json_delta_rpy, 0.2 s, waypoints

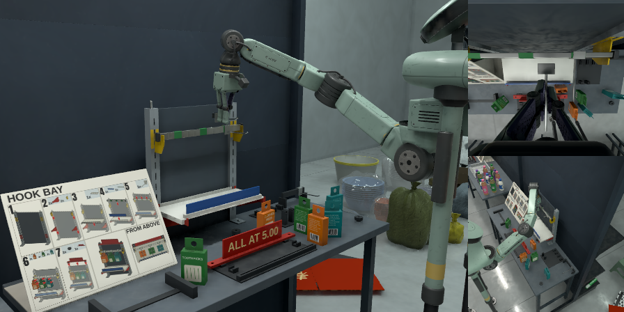R 781 238 403, 13 -1 -99, -2 -100 0, 3. Base. Camera -335 1269 575, 71 -68 -19, -69 -72 0

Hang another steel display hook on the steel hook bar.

{"arm": {"position": {"x": 14.9, "y": 32.5, "z": -9.0}, "rotation": {"roll": 0.2, "pitch": -0.7, "yaw": 0.0}, "grip": 0.00}}
